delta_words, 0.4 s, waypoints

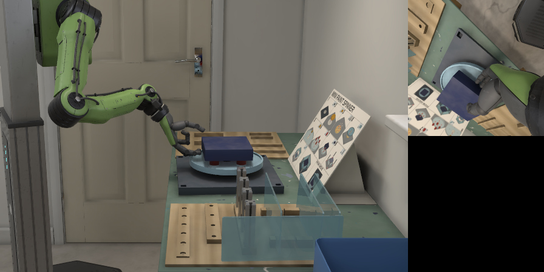R -9 491 1757, 98 15 10, -14 99 -8, 58, tips 17 19 124, 20 94 125, 2 91 125, -10 40 66. Base. Camera 627, 0 27 96, 100 -1 0

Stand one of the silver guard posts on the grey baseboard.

R left 6 up 36 near 8 ccw 1 tipright 1 close 1t499501501m500500500r500500500 B500500500
